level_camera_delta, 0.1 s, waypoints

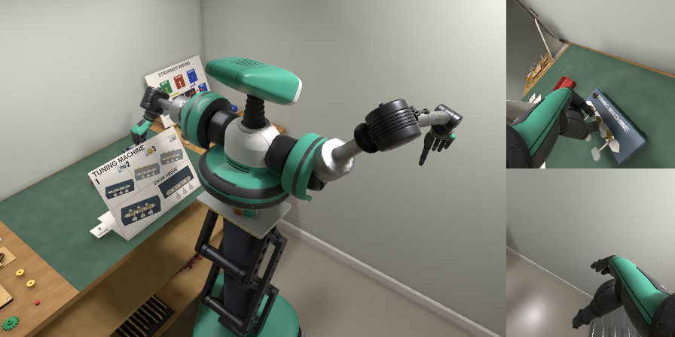R 621 674 956, 0 100 0, 60 0 80, 96, tips 15 -12 123, 21 106 124, 4 106 125, -13 107 122, -28 104 102. L -522 1034 1468, -1 100 -1, 77 1 64, 1, tips 15 -36 125, 16 -60 126, 6 -44 75, -10 -40 66, -21 -39 60. Base. Camera 1092, 3 62 78, 100 -5 0

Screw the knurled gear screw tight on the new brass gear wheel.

R500501500500500500500 L500501500500508500499t501491496i503513495m500500498r500500498l500500498 B500500500
